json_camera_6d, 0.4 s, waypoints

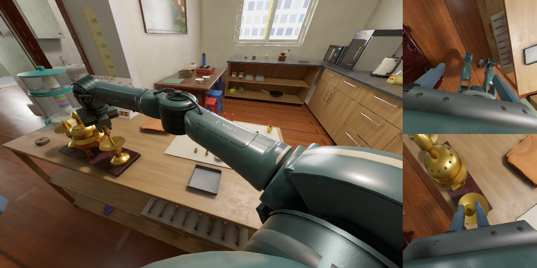R -401 -24 557, -34 52 78, 69 -42 58, 23. L -299 106 132, 0 81 59, 80 -36 49, 110. Base. Head -37 36. Camera 519, 0 -81 -59
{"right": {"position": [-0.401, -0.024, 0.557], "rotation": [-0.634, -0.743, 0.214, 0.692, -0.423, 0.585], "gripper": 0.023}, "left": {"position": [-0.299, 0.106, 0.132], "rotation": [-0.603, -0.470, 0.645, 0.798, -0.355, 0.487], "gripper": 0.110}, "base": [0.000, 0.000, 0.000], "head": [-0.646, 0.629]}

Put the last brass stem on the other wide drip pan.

{"right": {"position": [-0.401, -0.014, 0.565], "rotation": [-0.634, -0.743, 0.214, 0.693, -0.423, 0.585], "gripper": 0.017}, "left": {"position": [-0.299, 0.106, 0.131], "rotation": [-0.603, -0.470, 0.645, 0.798, -0.355, 0.487], "gripper": 0.110}, "base": [0.000, 0.000, 0.000], "head": [-0.644, 0.629]}
